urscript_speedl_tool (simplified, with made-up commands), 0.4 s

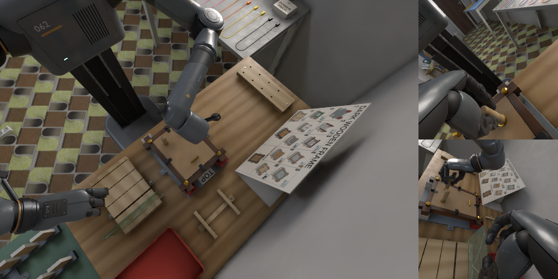R -283 558 23, 1 100 0, 97 -1 23, 9, tips 17 28 108, 25 64 109, 6 44 75, -13 40 66. L -78 689 301, -2 100 -1, 60 0 -80, 9, tips 17 -33 123, 25 -59 125, 6 -58 124, -14 -42 56. Base. Camera 805, 4 94 34, 100 -4 0

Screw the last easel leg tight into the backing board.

right: speedl(in_tool([0.000, 0.000, 0.000, 0.00, 0.00, 0.00]), a=5)
right: rq_move(232)
right: set_thumb([0.000, 0.000, 0.000])
right: set_index([0.000, 0.000, 0.000])
right: set_middle([0.000, 0.000, 0.000])
right: set_ring([0.000, 0.000, 0.000])
left: speedl(in_tool([0.001, 0.002, -0.002, -0.03, 0.04, -0.40]), a=5)
left: rq_move(223)
left: set_thumb([-0.003, 0.039, 0.012])
left: set_index([0.003, -0.030, 0.009])
left: set_middle([0.000, -0.022, 0.009])
left: set_ring([0.000, 0.000, 0.000])
set_base([0.000, 0.000, 0.000])
